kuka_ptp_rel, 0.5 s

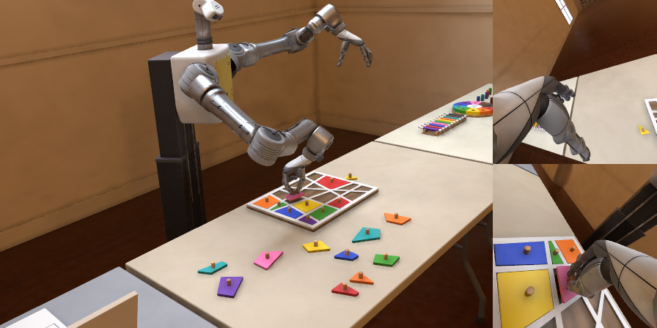R joints 50 40 -71 111 95 -98 -107, 419 -144 59, 0 0 -100, -99 -11 0, 5, tips 17 40 134, 26 63 136, 6 59 135, -11 45 67. L joints 68 70 -41 124 69 -92 64, 625 265 476, 0 0 -100, -100 0 0, 104, tips 9 10 133, 25 -112 135, 7 -113 135, -11 -113 131. Torso joints 763. Base. Camera 740 -1995 892, -25 90 -35, 97 24 -7

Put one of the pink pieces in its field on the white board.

R: PTP_REL {A1 1.63, A2 -2.07, A3 -3.19, A4 -1.01, A5 -1.49, A6 -1.54, A7 3.49}
R: GRIP(0.0)
R: SET_index({index_x -0.6, index_y -1.2, index_z -0.9})
L: PTP_REL {A1 -0.15, A2 0.01, A3 -0.04, A4 0.07, A5 -0.13, A6 0.10, A7 0.03}
SET_torso({t1 1.2})
